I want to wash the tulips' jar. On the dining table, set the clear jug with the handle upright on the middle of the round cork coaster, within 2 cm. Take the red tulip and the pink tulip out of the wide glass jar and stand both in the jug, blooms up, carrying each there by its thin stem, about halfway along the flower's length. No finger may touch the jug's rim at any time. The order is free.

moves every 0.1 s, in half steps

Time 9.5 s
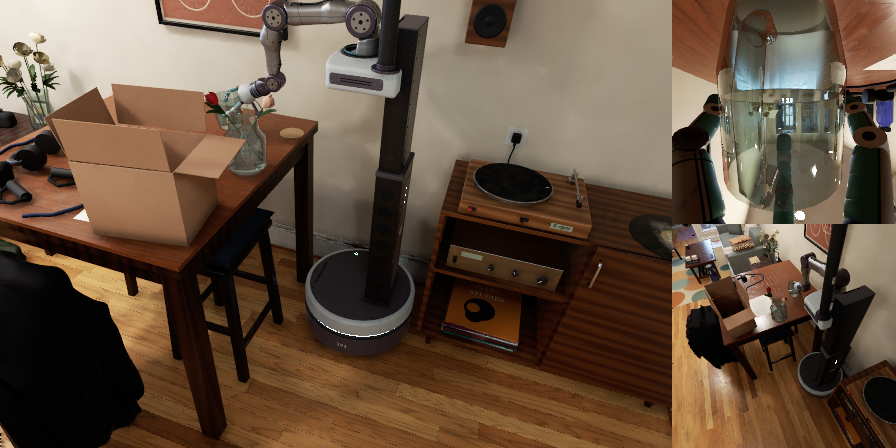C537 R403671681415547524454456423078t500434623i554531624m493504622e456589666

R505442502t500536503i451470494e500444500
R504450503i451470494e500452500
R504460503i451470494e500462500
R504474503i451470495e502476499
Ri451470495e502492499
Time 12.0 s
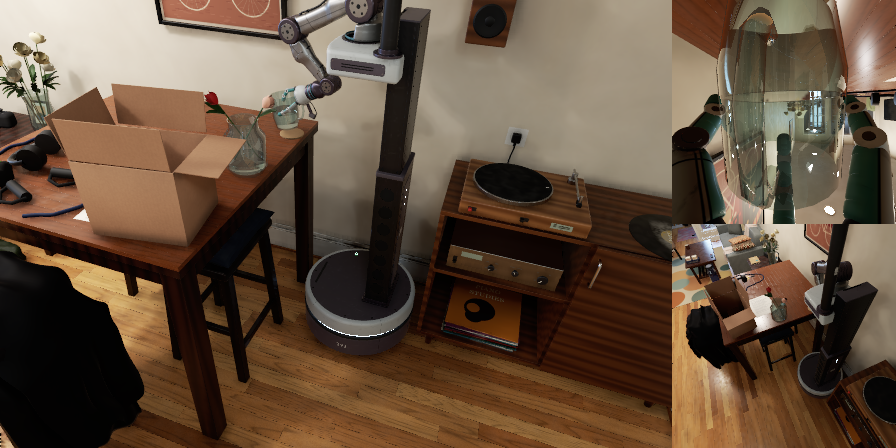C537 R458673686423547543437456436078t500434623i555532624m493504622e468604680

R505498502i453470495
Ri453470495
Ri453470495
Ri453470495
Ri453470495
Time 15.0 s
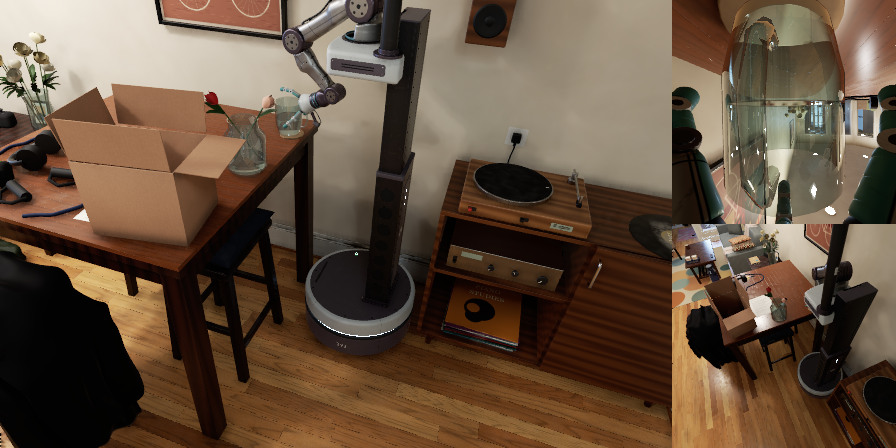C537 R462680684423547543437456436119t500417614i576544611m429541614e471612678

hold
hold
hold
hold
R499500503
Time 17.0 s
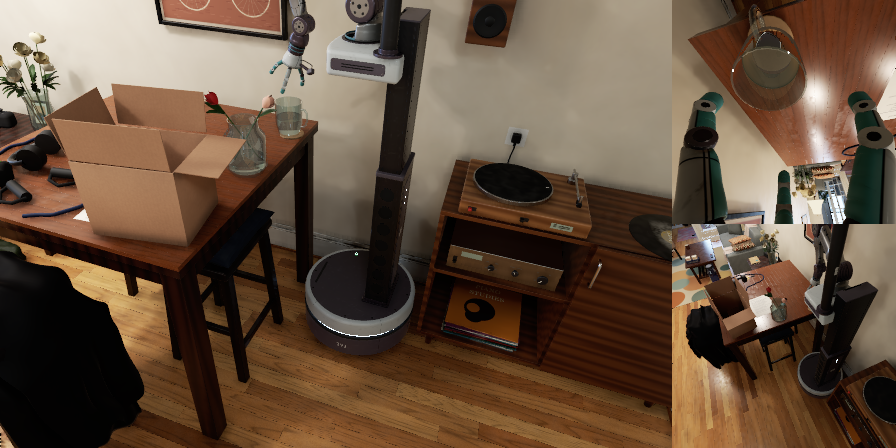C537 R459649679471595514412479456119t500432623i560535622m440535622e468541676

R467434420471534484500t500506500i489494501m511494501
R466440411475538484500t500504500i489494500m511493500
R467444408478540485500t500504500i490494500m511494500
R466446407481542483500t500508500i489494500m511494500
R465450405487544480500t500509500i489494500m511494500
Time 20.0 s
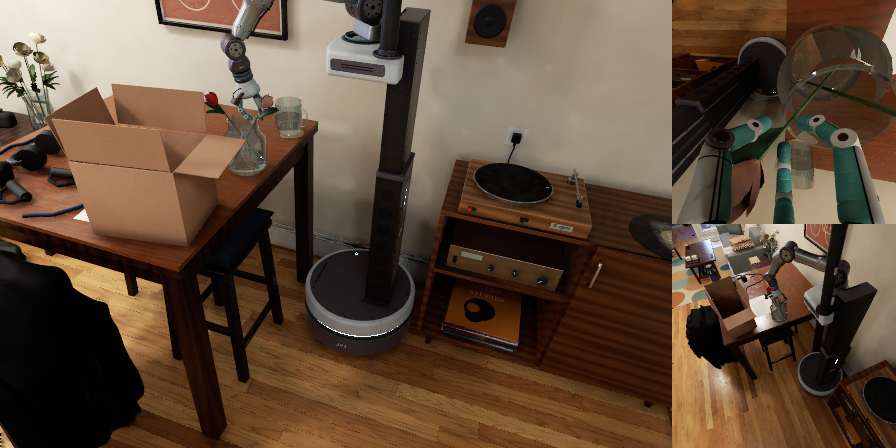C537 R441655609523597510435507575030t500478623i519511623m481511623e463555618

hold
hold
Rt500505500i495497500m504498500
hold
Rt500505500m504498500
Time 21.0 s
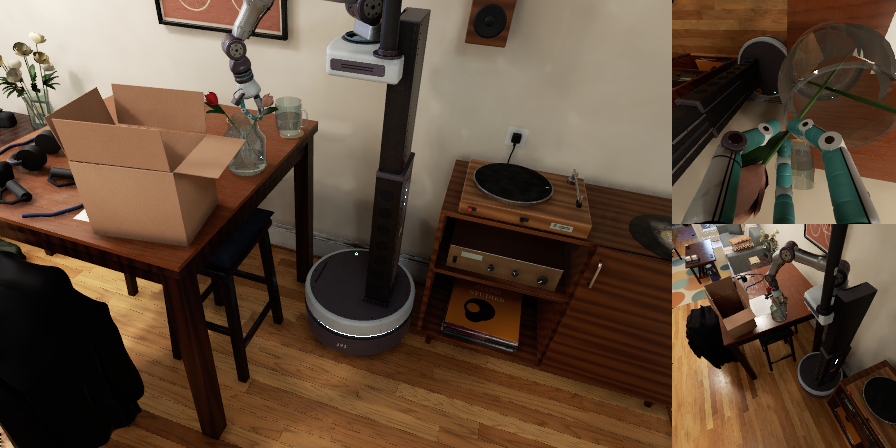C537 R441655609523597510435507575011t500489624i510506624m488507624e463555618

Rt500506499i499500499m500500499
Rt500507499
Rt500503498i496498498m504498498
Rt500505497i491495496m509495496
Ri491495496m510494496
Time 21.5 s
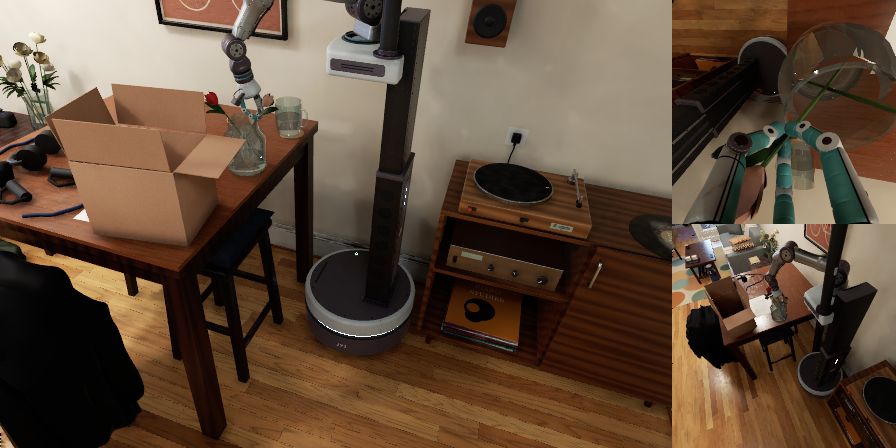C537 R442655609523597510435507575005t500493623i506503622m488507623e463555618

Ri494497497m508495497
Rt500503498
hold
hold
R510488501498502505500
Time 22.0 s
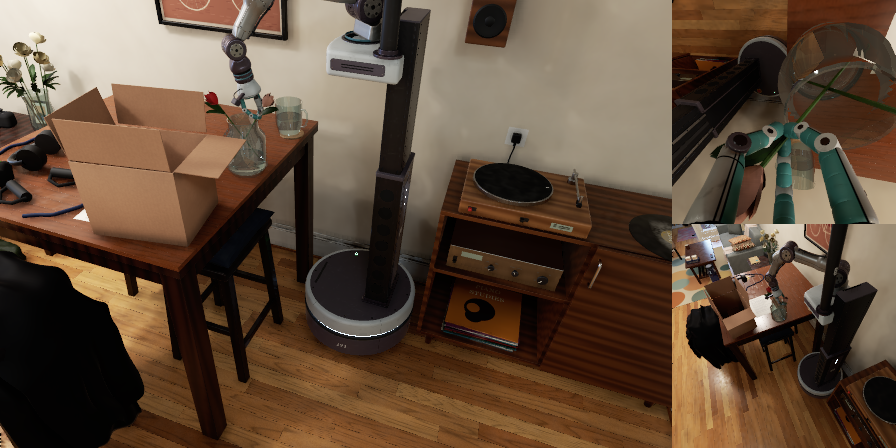C537 R442655609523597510435507575004t500493623i505503622m488507624e463555618

R520476503497504511500
R532466505494506517500
R542460506492508523500
R552464507488512527500
R557472507485514531500
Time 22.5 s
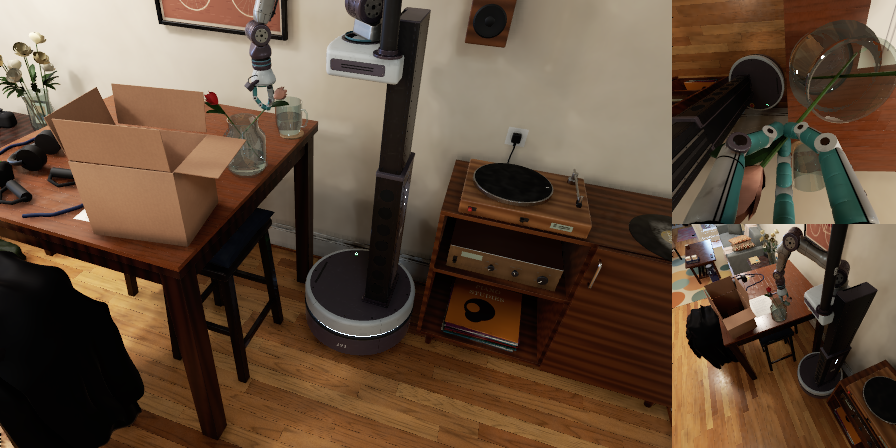C537 R451646609502600501440500580004t500493623i505503622m488507624e470538619

R555484508484514532500
R550494507482512529500
R536502507485510522500
R524504505490506515500
R511502503495502507500t500499499i500500499m504498497
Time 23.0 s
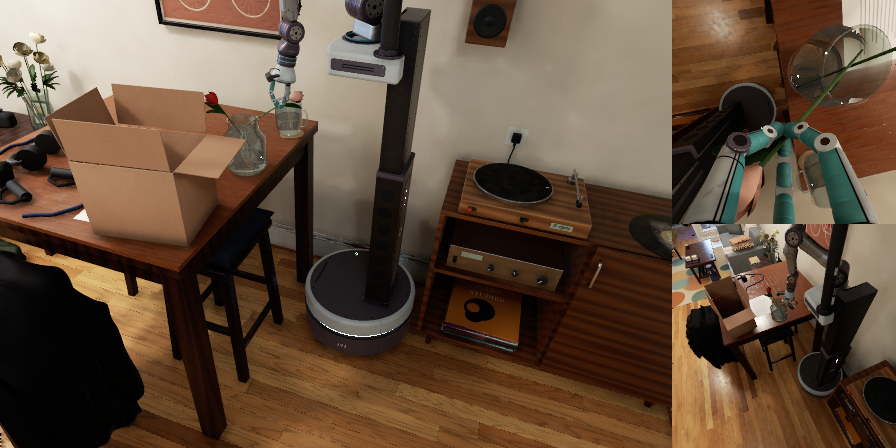C537 R461645610481598490448499585004t500493622i505503622m488507624e475532618

R504500503t500492501i507504501m499501499
Rt500488500i512507501m495503499
Rt500488501i513507502m495503500
Rt500493500m495503500
Ri504502500m498501500
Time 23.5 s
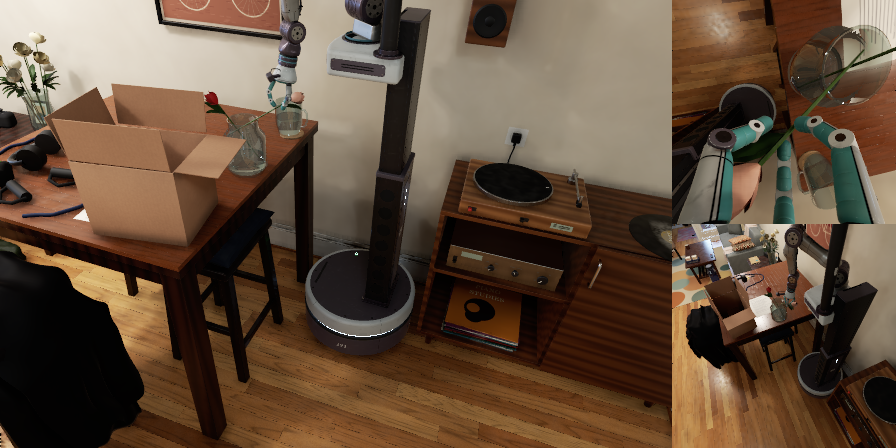C537 R461645610481598490448499585026t500480623i517510623m483510623e475532618

hold
R497500504
R488508502499502503500
R475518500497502504500
R458530498497502506500
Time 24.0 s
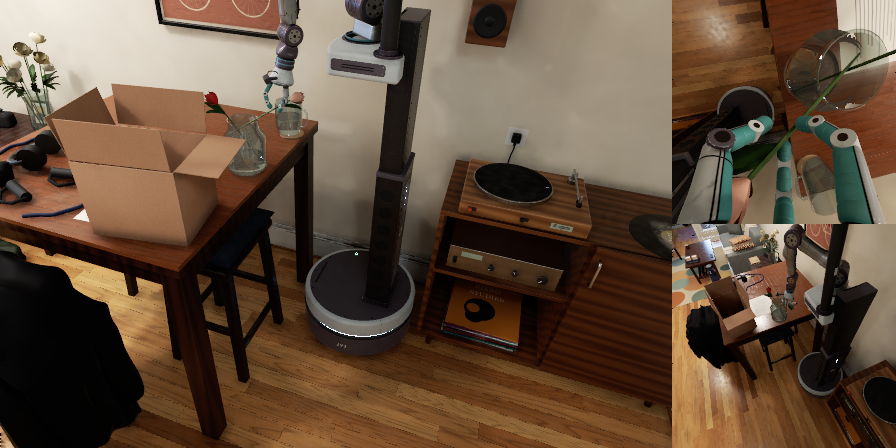C537 R457648610479597489448498586027t500480623i518510623m483510623e473534618

R447536500498502508500
R453534501497502506500
R466524501497502506500
R482512501
hold
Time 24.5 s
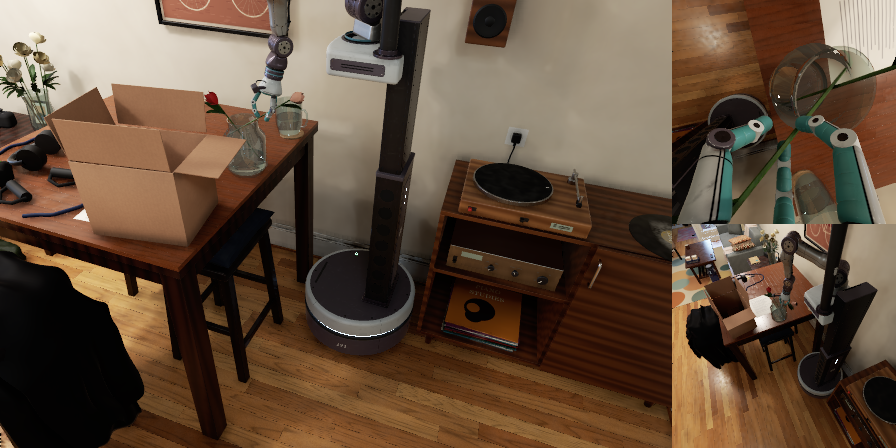C537 R447654609474596488450497587027t500480623i518510623m483510623e468543618

hold
hold
hold
R500498504
R501498506
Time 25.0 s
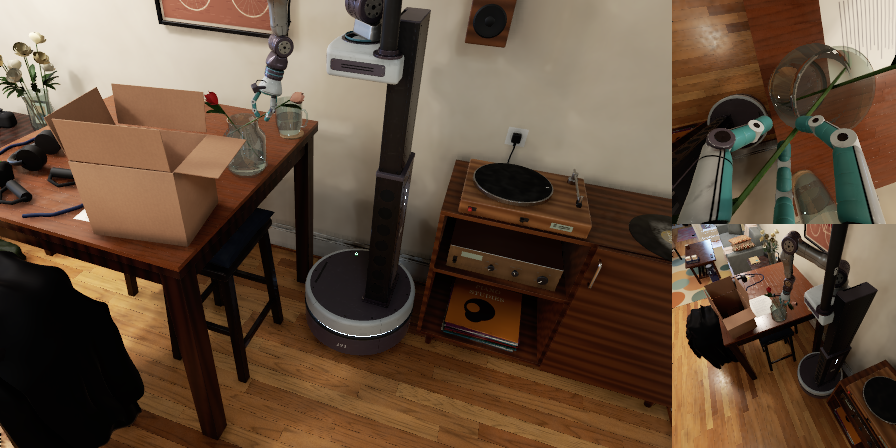C537 R447654609474596488450497587027t500480623i518510623m483510623e468543618

R501498506
hold
hold
R501500511500500500500
R504502519t500504500i497498500m504498500
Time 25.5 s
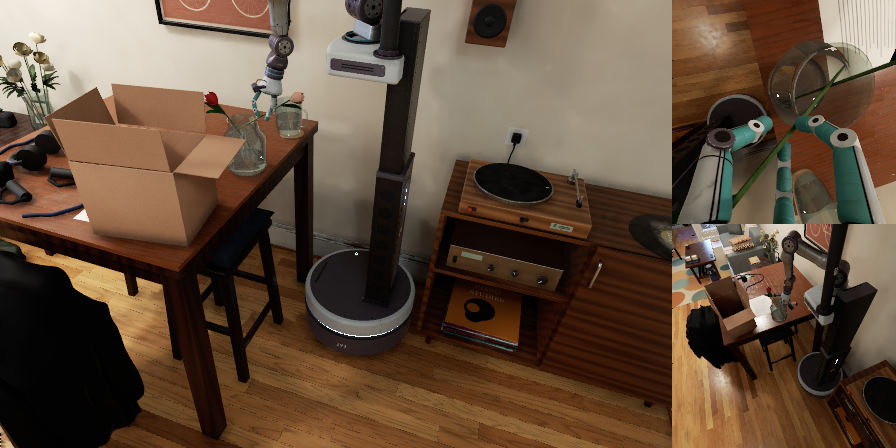C537 R448654610474596488450497587027t500480623i518510623m483510623e468543619

hold
Rt500504500i497498500m504498500
R500498504500500500500t500504500i501500500m504497500
Rt500504500m504497500
R502500503t500504500m504497500
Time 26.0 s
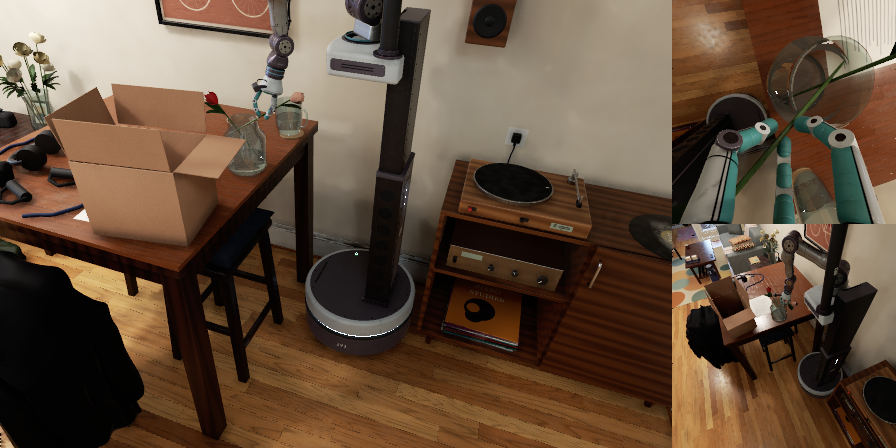C537 R448654611474596488450497587017t500486623i516510623m489506623e467543619

Rt500504500m505497500
Rt500504500m505497500
Rt500504500m505497500
Rt500504500m505497499
Rt500504500
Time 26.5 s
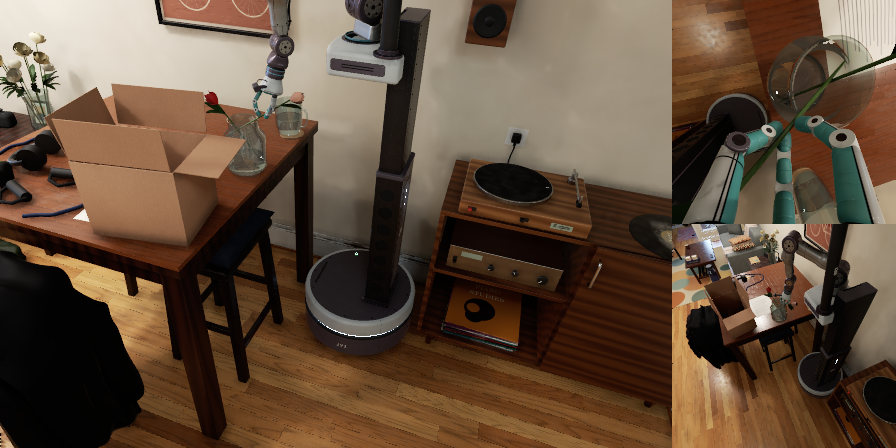C537 R448654611474596488450497587009t500492623i517510623m495503623e467543619

Rt500505500
Rt500505500m502499500
Rt500504498i495497498m506497497
Rt500506496i491495497m510494494
Rt500507496
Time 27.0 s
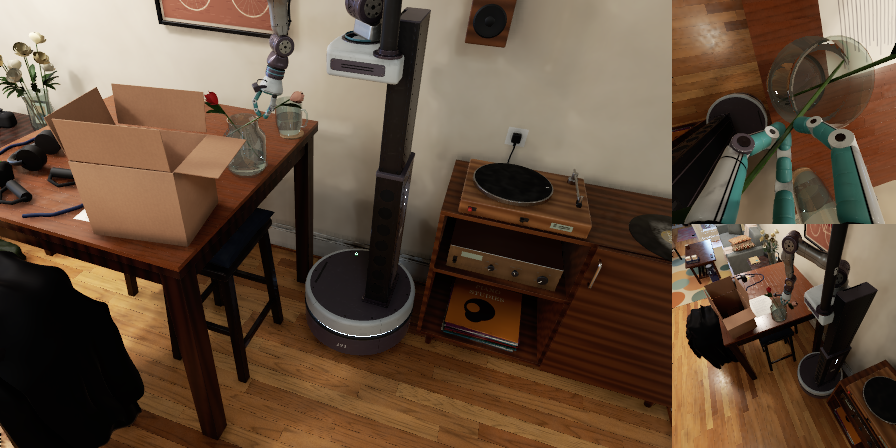C537 R448654611473596488450497587004t500495623i516509623m497502623e467543619

Rt500504498i494497498m506497497
Rt500504498i494496498m507496497
Rt500505497i493496497m508496495
Rt500504498i495497498m506497496
Rt500505498i494496498m507496496
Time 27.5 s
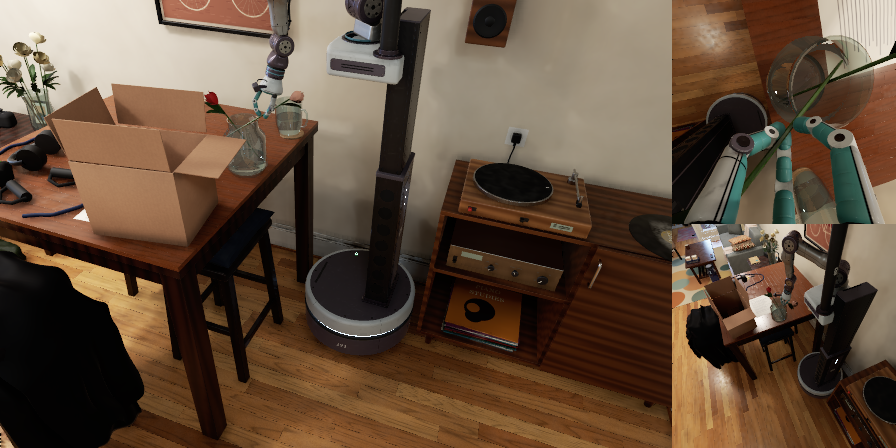C537 R448654611473596488450497587005t500494623i515509623m497502623e467543619

R506494503501500497500t500506497i493496497m508495495
R514482504502498495500t500505497i495497498m506496496
R524466505504496491500t500504498
R531452506505496488500
R528438505507498487500i496498499
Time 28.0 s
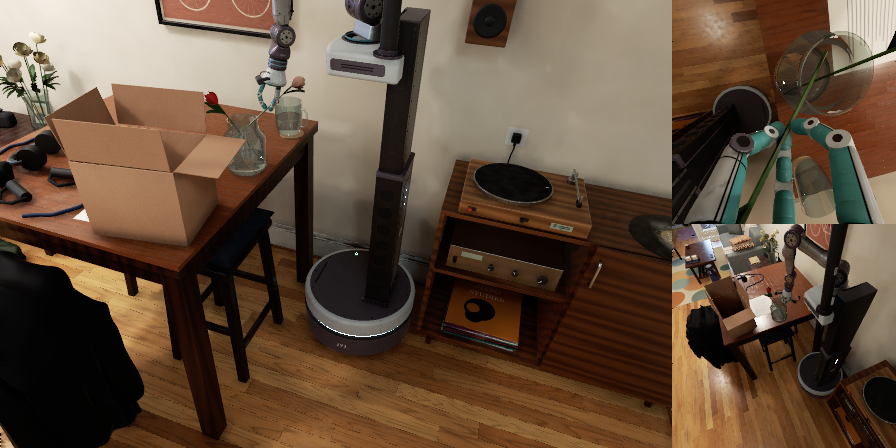C537 R453646612480598491448497585002t500495623i513508622m497502623e471536620

R518426504507498484500t500506497i496498499m508496496
R508414502507498484500i496497498m508496495
R498406501507500484500t500506497i495497498
R492404502507502484500m509495495
R490402503506502485500
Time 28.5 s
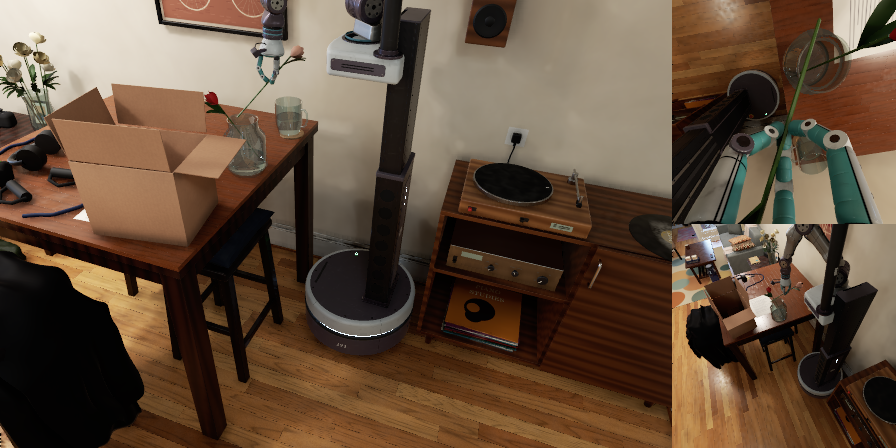C537 R454623612494600497448499585000t500495623i510506621m499501623e484519626

R497416520507500487500
R510440550505496488500t500507497
R519472579504494491500m507496495
R526500595502494495500i498499499
R528516603
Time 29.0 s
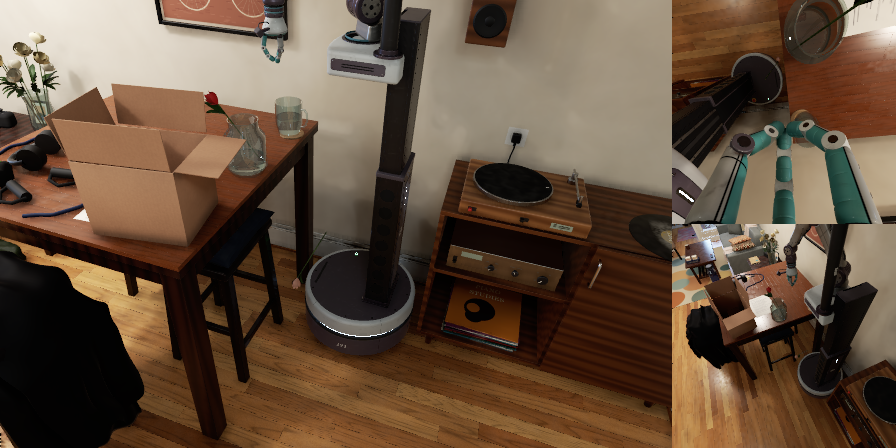C537 R458614628501600500444500583000t500493624i509505621m498501623e491511636

R531522604499500498500
R531522604499504498500
R531522604499506498500
R531522604499508498500
R533522603499510498500t500506497i501501501m504498497
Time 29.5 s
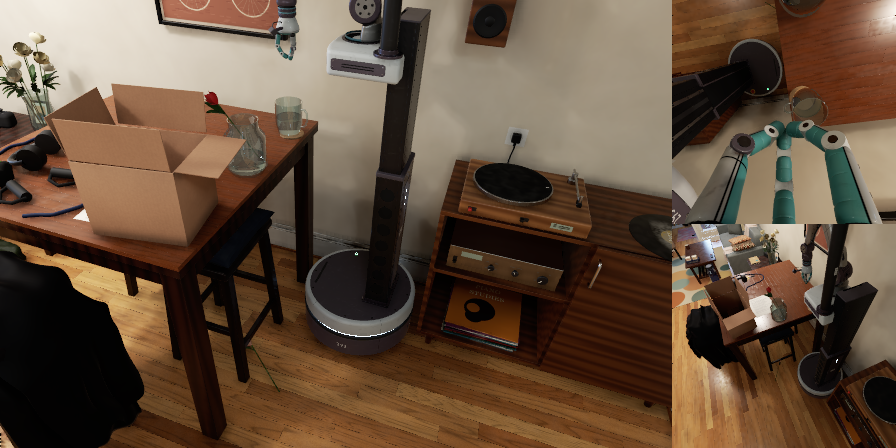C537 R467619655502600500449501586000t500493624i508505620m498501623e491511650

R533522603499512498500t500505497
R533522603499512498500
R531520600497512499500m504498497
R528520595498510501500t500505497
R523516579498508501500
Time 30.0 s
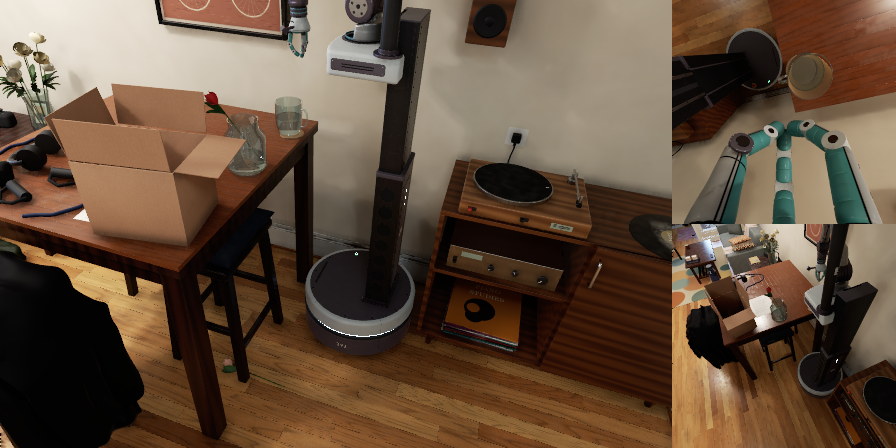C537 R475625681504600498457504590001t500493624i509505621m497502623e491514668

R517512555t500504497
R509508532500504500500m503498498
R503504514
Rt500502500i499499502m498501501
hold
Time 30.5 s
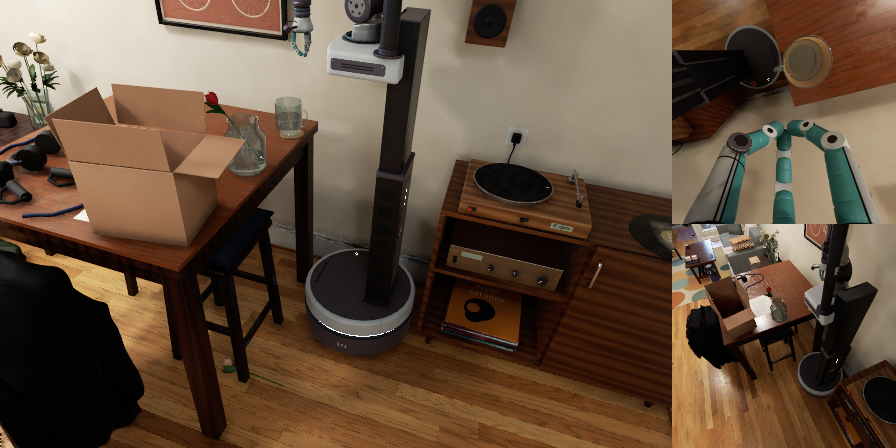C537 R477626686504600497459504591002t500492624i509505623m496502623e492516674

Ri498499501
Rt500502499i496498500
Ri496497500
R502500499t500502499i496497500
Rt500500499i498499499m500500499
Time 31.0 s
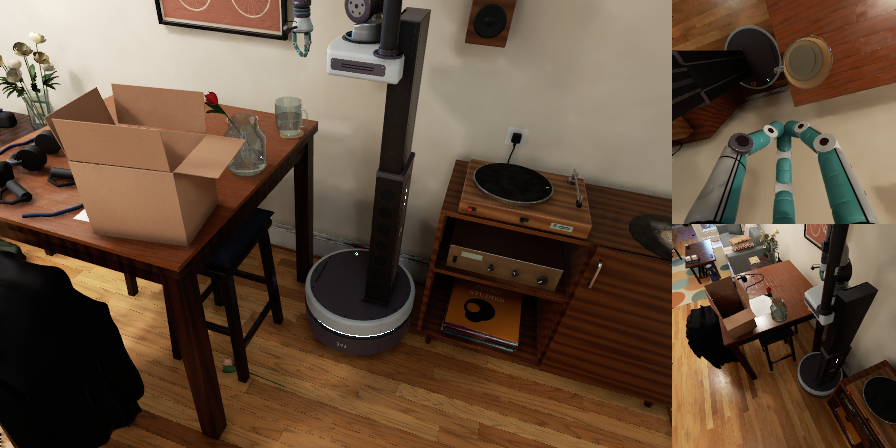C537 R477626686504600497459504591000t500493624i506504624m495503624e492516674

Rt500504497i495497496m505497496
Rt500506496i492496495m508495495
Ri494496496m507496496
Rt500503499i496498498m504498498
R502502495500494500500t500494502i504502501m496502501
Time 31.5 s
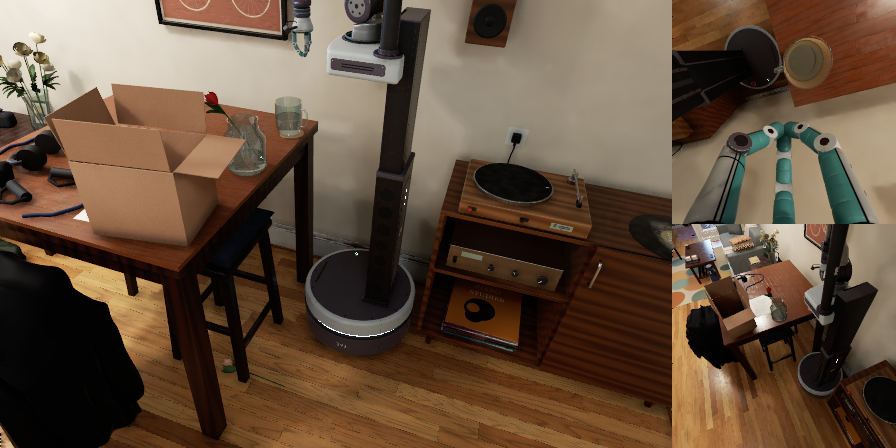C537 R477626686504600497459504591000t500493623i506503623m495503623e492516674

R502504487499486498500t500469506i525515505m474515506
R500506475496474497500t500449502i544526502m454527502
R499510462495462496500t500450498i544526499m454527499
R501514453495452496500m469518495
R502514451495448496500
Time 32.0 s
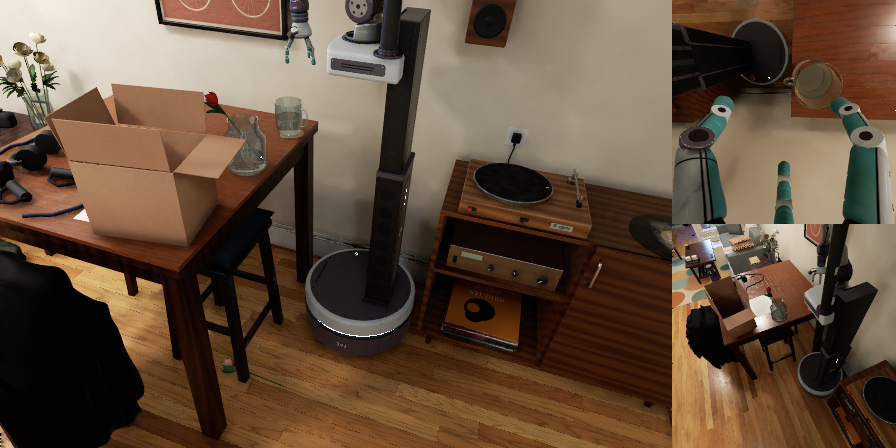C537 R476629676508600496432508573109t500437624i552530625m447530625e488517671

R500512452494448494500
R501512453493446495500t500499499
R502514455493446495500t500501499m500500499
R503514457494448497500
R502512458494448497500
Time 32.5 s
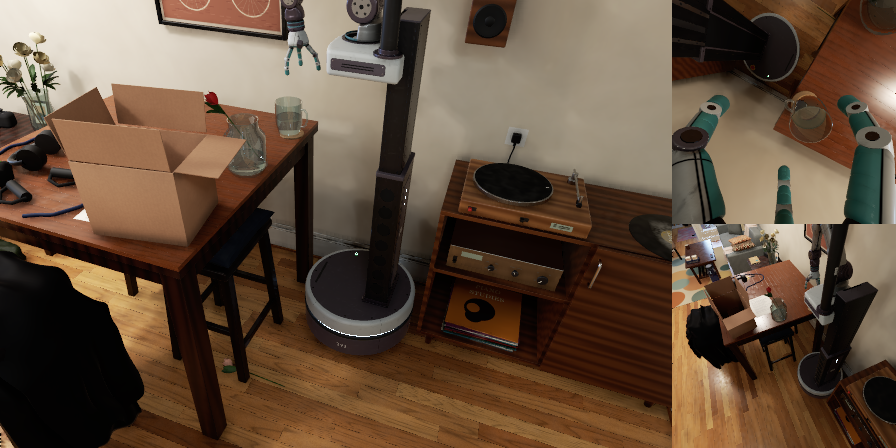C537 R476632663514599496406515532113t500436623i555532624m445532623e481520662

R502512458493446495500
R502512458493448495500
R503512460493448495500
R503512460493448495500
R503512460493448495500
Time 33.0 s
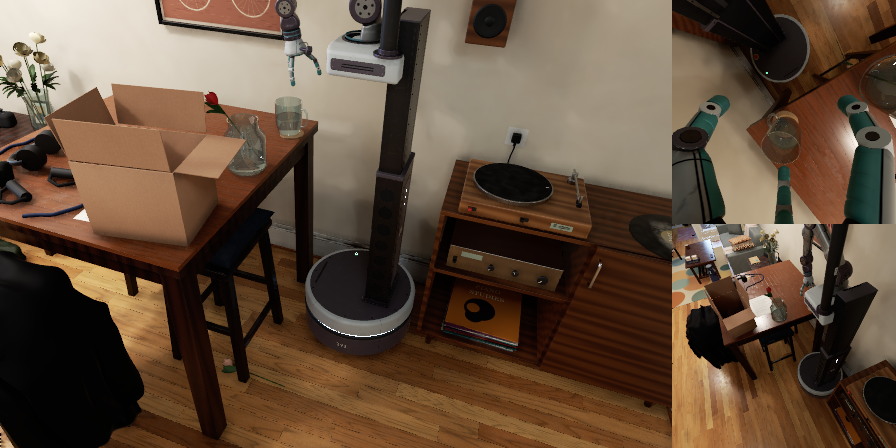C537 R476636650521598499404520483114t500436623i555532624m445532623e475523651

R501512461493448495500
R501512461493446492500
R501512461493446492500
R500512459494448494500
R502512458494448494500
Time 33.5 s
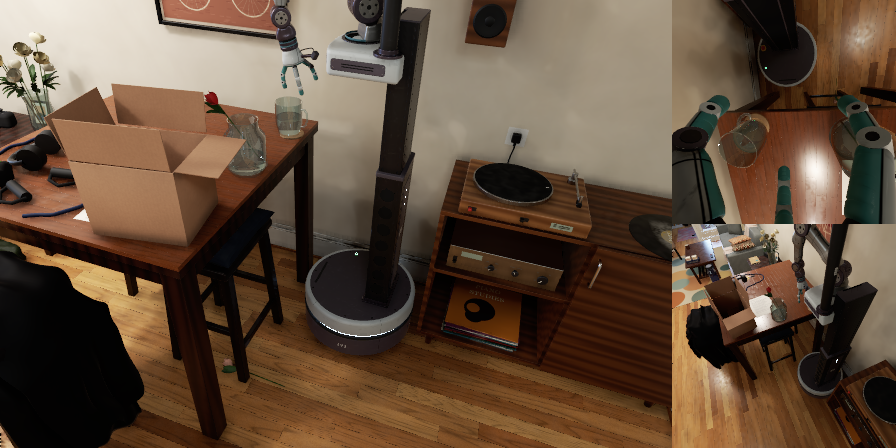C537 R476639637526596505425523438114t500436623i555532624m445532623e472527638

R502512458493448492500
R500514459493448492500
R499512457493448492500
R500512459493450492500
R501512461493452492500
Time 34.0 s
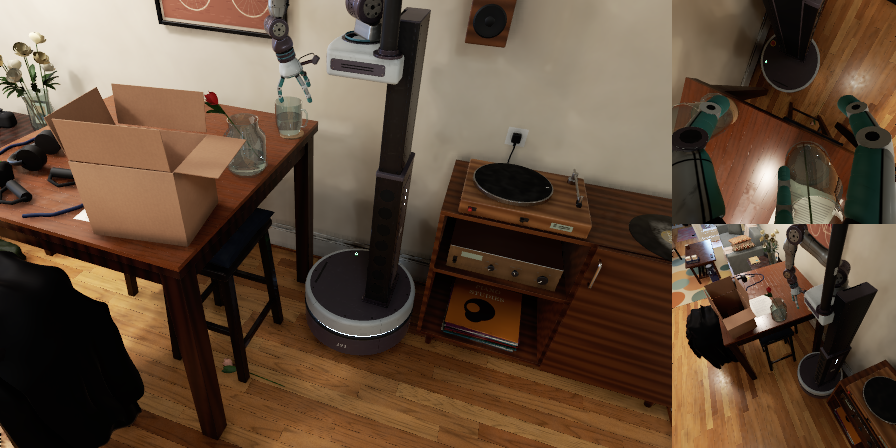C537 R476642625530595513464523410114t500436623i555532624m445532623e472532624

R500510468493462492500
R500506479497474495500
R500502491498486497500
hold
hold
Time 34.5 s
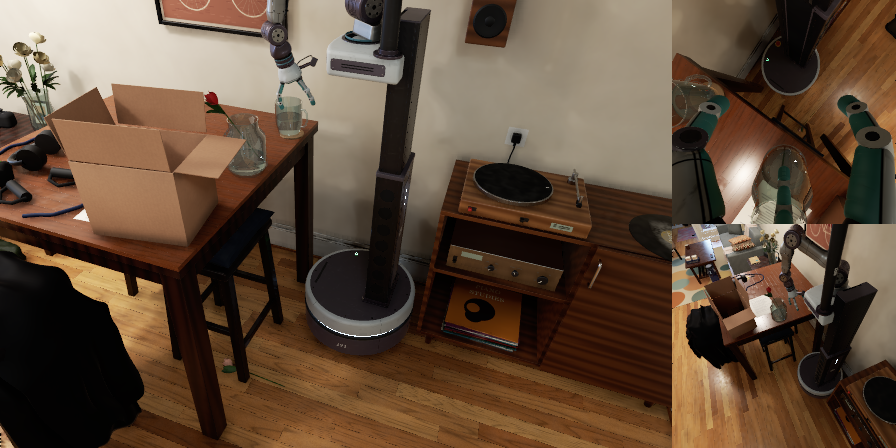C537 R476644620531594516481522404114t500436623i555532624m445532623e472535618

hold
hold
hold
R500500504
hold
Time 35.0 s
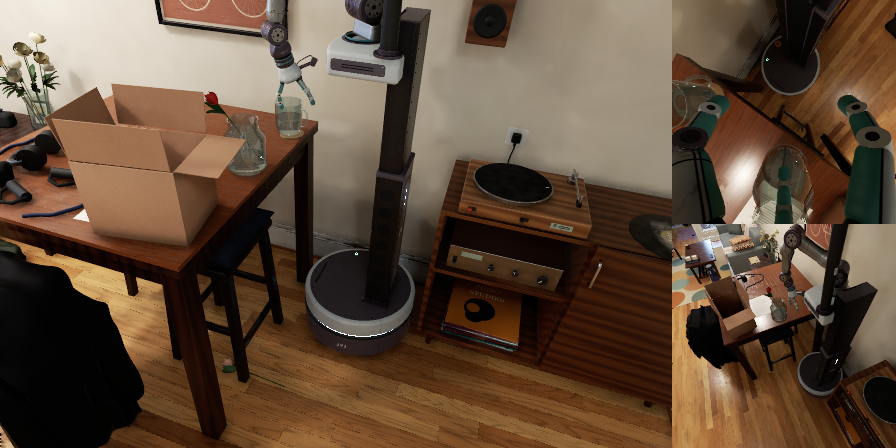C537 R475644621531594516480522404114t500436623i555532624m445532623e472535619

hold
hold
R498504488497496504500t500509500i494496499m508495500
R491510471497492506500t500512500i491495499m511494500
R483518450495490512500t500511500i491495499m511494500
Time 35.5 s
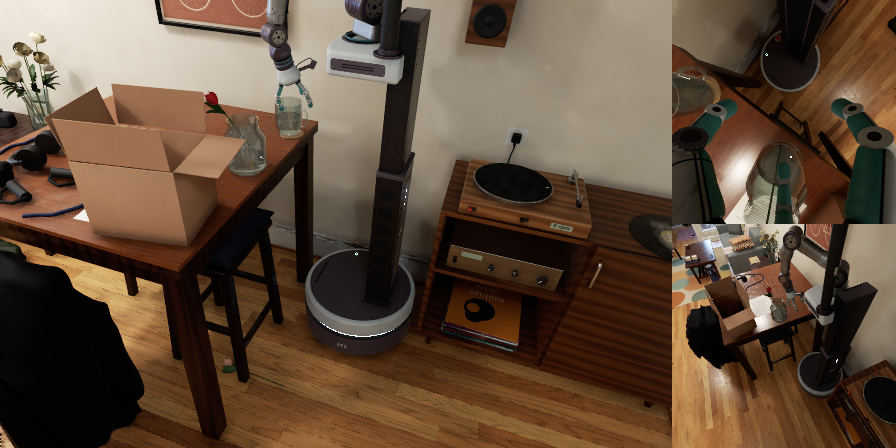C537 R474645616527595516483521404096t500446623i548528623m453527623e473536616

R478524432493488516500t500507500i490494500m511494500
R477526419492488518500t500504500i489494500m511494500
R480528415490492519500t500504500i489494500m511494500
R487524411488496520500t500505500i490494500m509495500
R495518409486500519500t500508500i495497500m504497500
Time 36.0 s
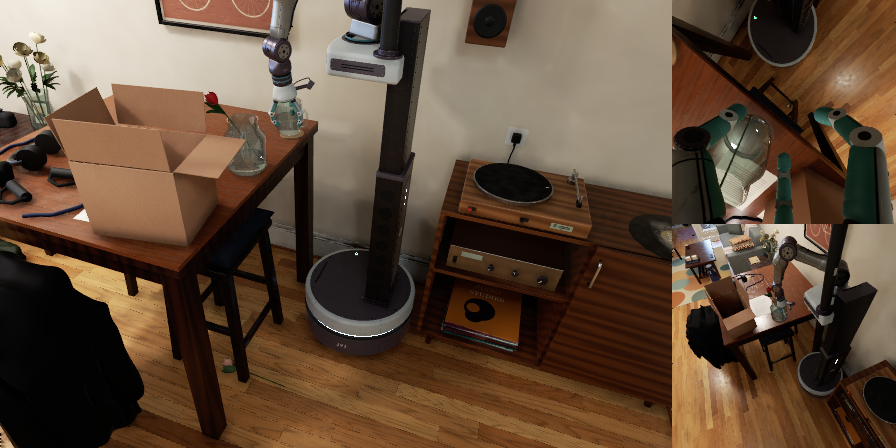C537 R469652593510599510488511401069t500454623i534519623m467519623e478542603

R507514407484502520500t500509500i496498500m503498500
R515512404481506520500t500509500m502499500
R523508402480510518500t500501500i496498500m504498500
R528506402477514515500t500503500i491495499m509495499
R528504406477514513500i498499500m502499500
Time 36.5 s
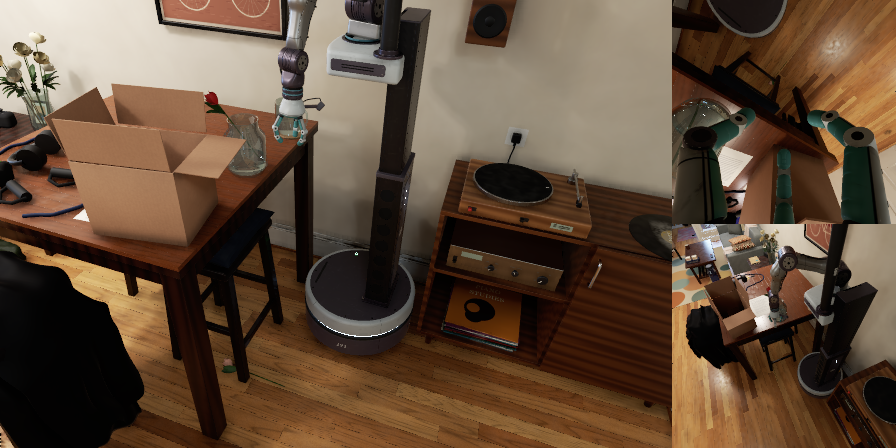C537 R473655566495600493480492402053t500462623i527516623m473516623e489546591

R527504414477514508500t500507499i495497499m505497499
R522502433481512506500t500502500i504502500m496502500
R515502457486510503500
R507500480i504502501
hold
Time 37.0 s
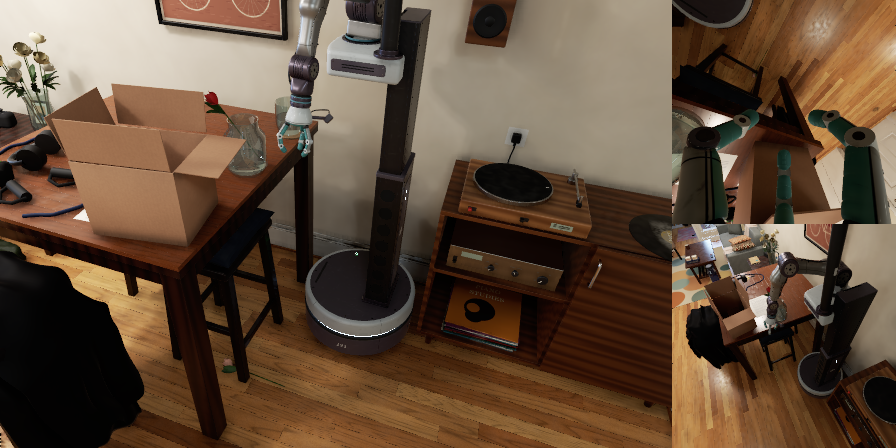C537 R476656553490598482473480406055t500465623i530517623m471517623e495549586

hold
hold
R499500503
R499506503
R500512504e500516500
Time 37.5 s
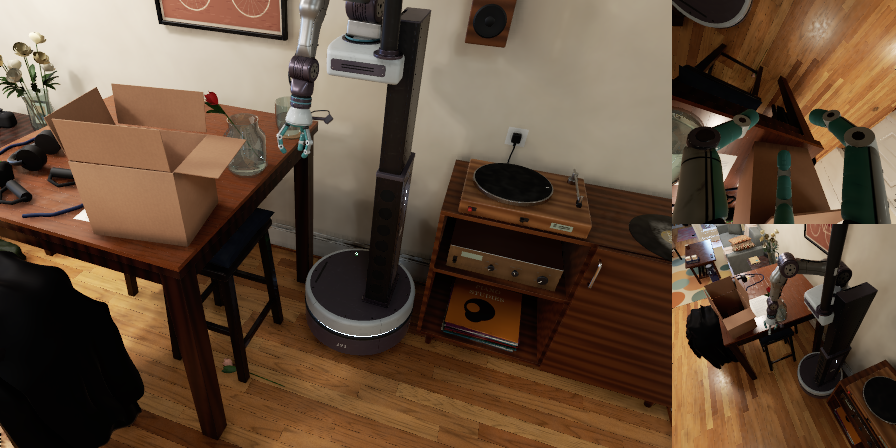C537 R476657553490598482473480406056t500465623i530518623m470517623e495549586

R500518504e500522500
R499524503e500528500
R499530503e500534500
R499538503e500542500
R499542503e499546498
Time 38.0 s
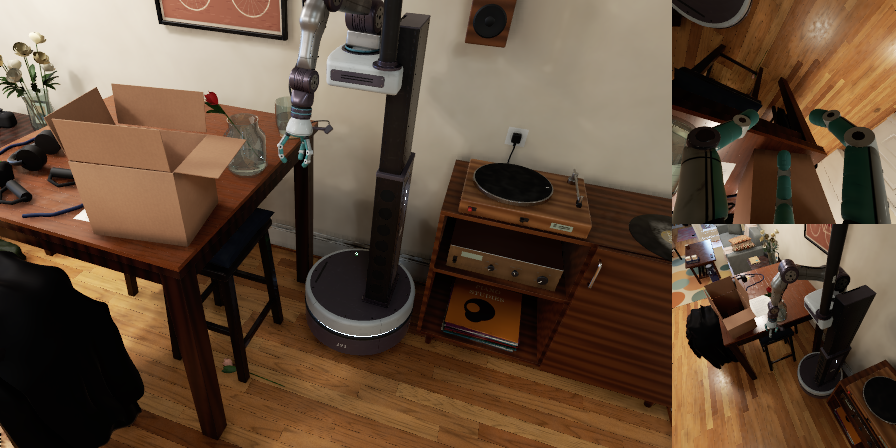C537 R476665553490598482473480406056t500465623i530518623m470517623e495557586

R499548503e498550497
R499548503e498552497
R500546504e499548498
R500544504e499546498
R499538503e499542498
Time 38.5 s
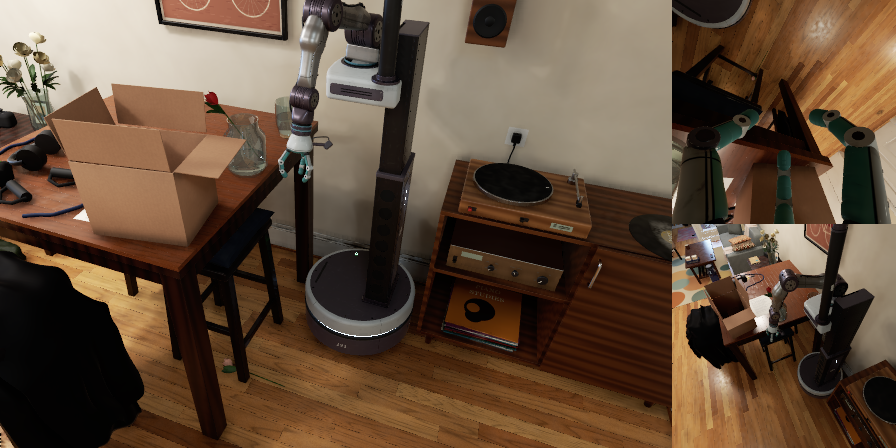C537 R476678553490598482473480406056t500465623i530518623m470517623e495569586

R499534503e500538500
R499536503e500540500
R499538503e500542500
R499540503e500544500
R499542503e500546500
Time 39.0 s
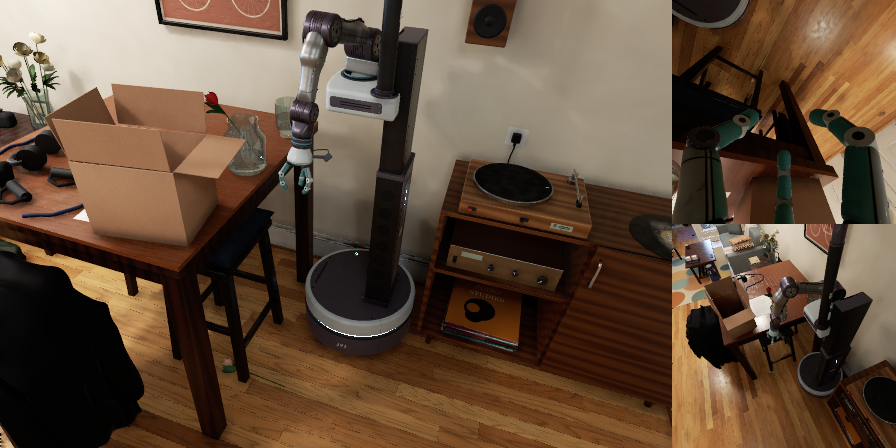C537 R476689553490598482473480406056t500465623i530518623m470517623e495580586

R499544503e499548498
R501542502e499544498
R501536502e500540500
R499538503e500542500
R500540504e500544500
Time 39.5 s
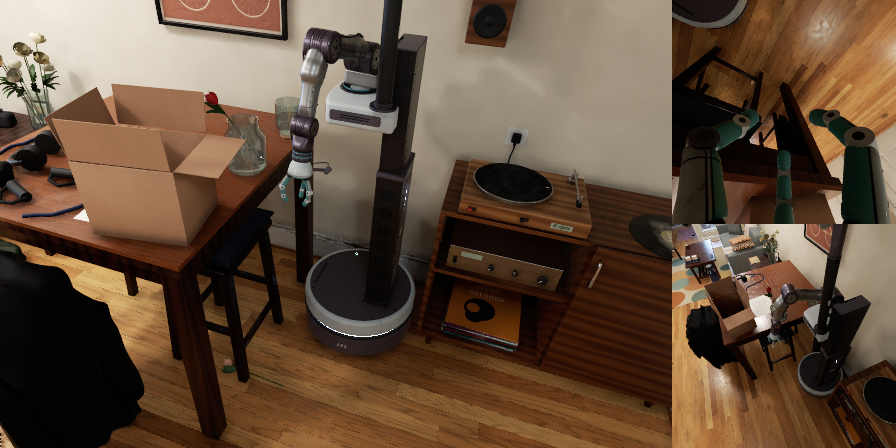C537 R476700553490598482473480406056t500465623i530518623m470517623e495591586

R500544504e499548498
R499542503e499546498
R499538503e500542500
R499540503e500544500
R499544503e499548498
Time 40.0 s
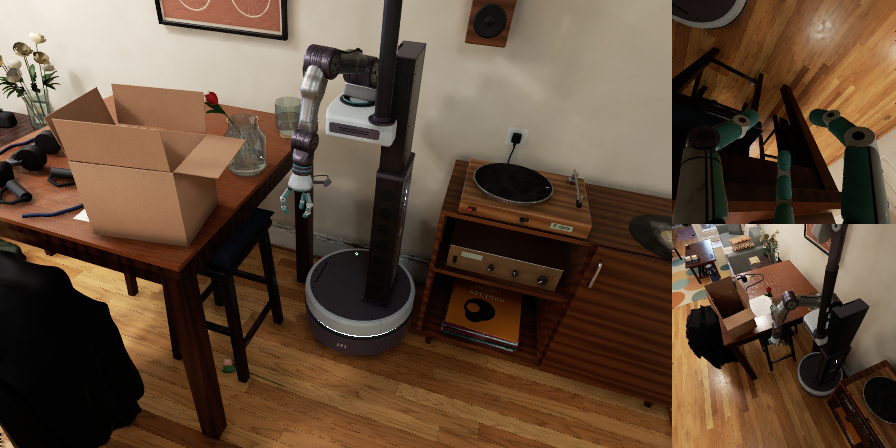C537 R476711553490598482473480406056t500465623i530518623m470517623e495602586

R499540503e500544500
R499540503e500544500
R499544503e500546500
R501546502e499548498
R501542502e499544498
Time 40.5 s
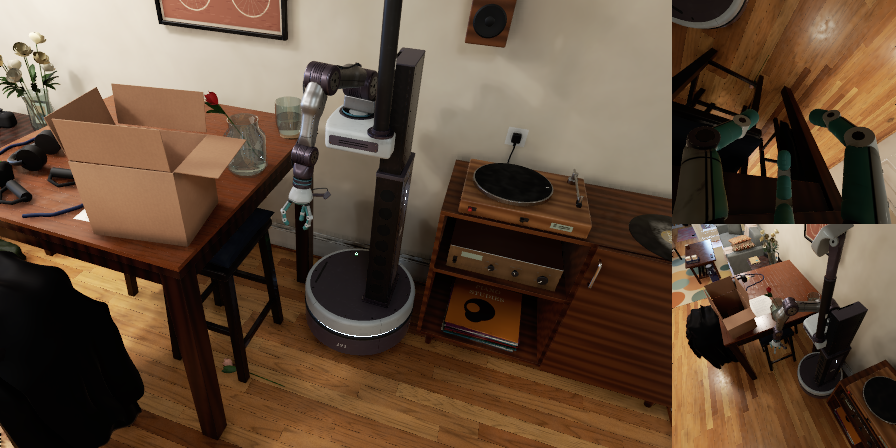C537 R476723553490598482473480406056t500465623i530518623m470517623e495614586

R499534503e500538500
R499534503e500540500
R499540503e500544500
R499546503e499548498
R499540503e499544498
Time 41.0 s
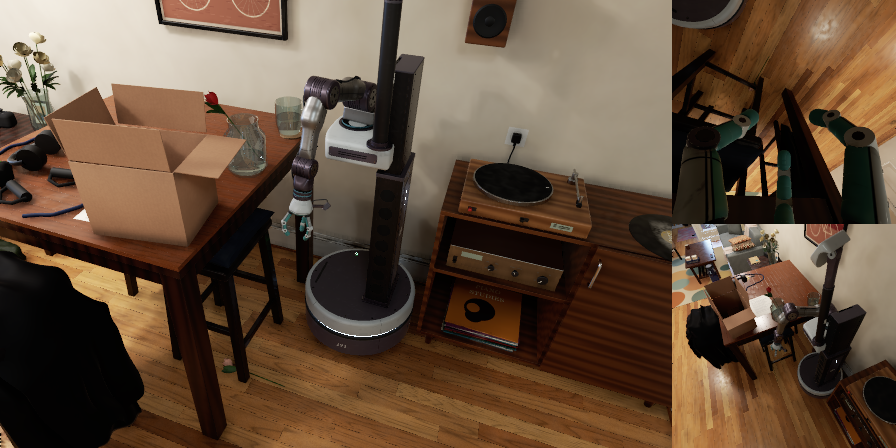C537 R476734553490598482473480406056t500465623i530518623m470517623e495625586

R499536503e500540500
R501538502e500542500
R501540502e500544500
R499542503e500546500
R499546503e499548498
